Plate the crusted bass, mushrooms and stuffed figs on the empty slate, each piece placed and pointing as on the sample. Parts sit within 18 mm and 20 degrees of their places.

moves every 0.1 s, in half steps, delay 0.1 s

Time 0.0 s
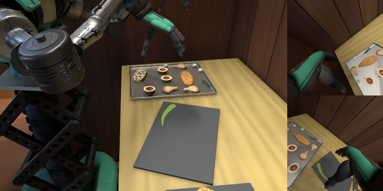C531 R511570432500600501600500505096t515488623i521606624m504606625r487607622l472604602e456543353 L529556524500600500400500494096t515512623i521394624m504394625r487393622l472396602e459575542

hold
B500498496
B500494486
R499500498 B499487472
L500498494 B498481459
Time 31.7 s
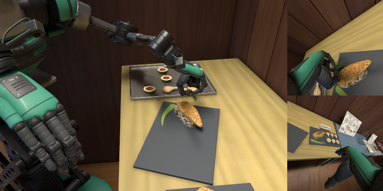C531 R458570326500600500586500448096t515488623i521606624m504606625r487607622l472604602e363542299 L534608422500600500405500469005t518467606i518437608m506455563r490457557l478458551e477575492

L488506464500498500500
L496514489
L498512501
hold
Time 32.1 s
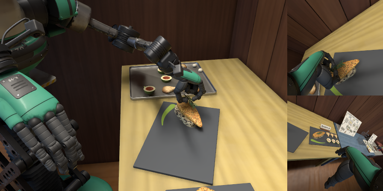C531 R458570326500600501586500448096t515488623i521606624m504606625r487607622l472604602e363542299 L533610417500600500405500468005t518467606i518437608m506455563r490457557l478458551e478576488

hold
hold
L500522500
L500542500t501495498i501504498r500500499
L500538500t500498499i500502499r500500499
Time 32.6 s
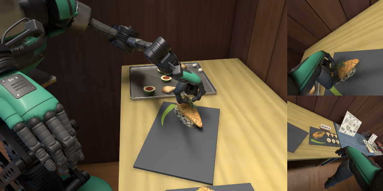C531 R458570326500600501586500448096t515488623i521606624m504606625r487607622l472604602e363542299 L533611417500600500405500468005t518467606i518437608m506455563r490457557l478458551e477576488

L500516500t500501500i500499500r500500501
Lt500502500r500500501
Lt500502500i500497500
Lt500503501i500497500
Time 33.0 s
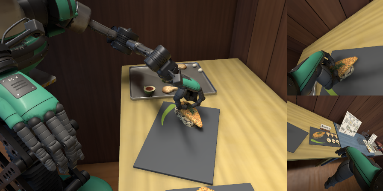C531 R458570326500600501586500448096t515488623i521606624m504606625r487607622l472604602e363542299 L533616417500600500405500468007t518468606i518436607m506455563r490457557l478458551e476578488

L500498500t499505500i499495500m500500502r500501501l500501501
L500478500t500505500i499497500m500501505r500500503
L500456504500502500500t500503500m500500506r500500504l501502505
L503446523500508500500m500500506r500501503l501501504
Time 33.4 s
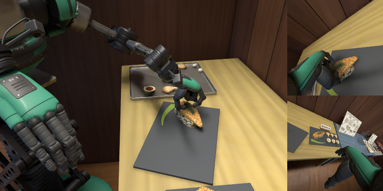C531 R458570326500600501586500448096t515488623i521606624m504606625r487607622l472604602e363542299 L533615417500600500405500468014t517473606i517432607m506456565r490458558l478459552e477578488

L502452538500514500500m500500505r499500502l501502504
L502472532m500501504r500502504l501501503
L501490513501504502500m500501503
Lr500501503
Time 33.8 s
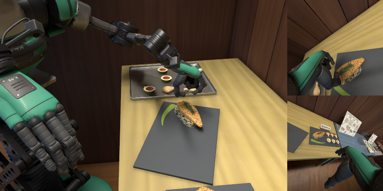C531 R458570326500600501586500448096t515488623i521606624m504606625r487607622l472604602e363542299 L533606423500600500403500474015t517474607i517432607m506456573r490459563l479462558e477573494

Lr500500502l500500501
hold
hold
L499498503l500499501
